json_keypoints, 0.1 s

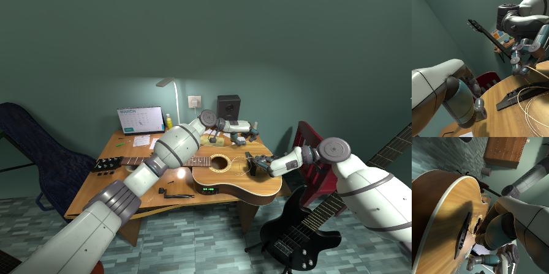R 633 -275 143, 78 43 -46, -55 82 -15, 0, tips 21 50 153, 25 64 155, 8 56 79. L 758 -274 133, 1 -51 -86, -1 86 -51, 4, tips 24 -40 133, 27 -76 135, 9 -54 93. Base. Head -6 40. Camera 225 -9 638, 76 -8 -64, -10 -99 0
{"right": {"points": [540.4, -326.7, 197.9, 638.9, -282.9, 144.3, 627.9, -266.4, 141.4], "thumb": [20.9, 50.2, 152.8], "index": [25.0, 64.3, 155.0], "middle": [8.4, 55.5, 78.7]}, "left": {"points": [757.3, -213.1, 235.7, 758.3, -264.1, 126.4, 758.4, -284.8, 138.7], "thumb": [23.8, -40.4, 133.4], "index": [26.6, -75.6, 135.1], "middle": [8.9, -54.2, 92.6]}, "base": [0.0, 0.0, 0.000], "head": [-0.100, 0.700]}

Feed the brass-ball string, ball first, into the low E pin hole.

{"right": {"points": [540.6, -326.6, 198.5, 639.0, -283.0, 144.5, 628.1, -266.5, 141.6], "thumb": [22.7, 63.8, 148.0], "index": [27.0, 49.9, 149.0], "middle": [8.5, 56.0, 79.1]}, "left": {"points": [757.3, -213.1, 235.6, 758.3, -264.0, 126.3, 758.5, -284.8, 138.6], "thumb": [23.9, -39.9, 132.7], "middle": [8.9, -54.3, 92.8]}, "base": [0.0, 0.1, 0.000], "head": [-0.101, 0.700]}
